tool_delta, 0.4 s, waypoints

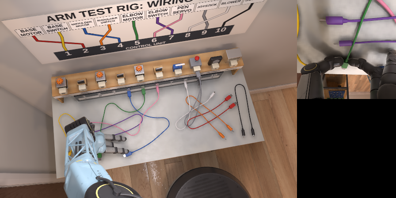R -219 1152 100, 10 98 -19, 97 -5 24, 12, tips 0 -20 157, 30 119 162, 0 15 158, -30 120 161. Base. Camera 1157, 0 96 30, 100 0 0

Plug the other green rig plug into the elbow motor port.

R500500496500500500488t500508496i500489508m500489495r500488508 B500500500
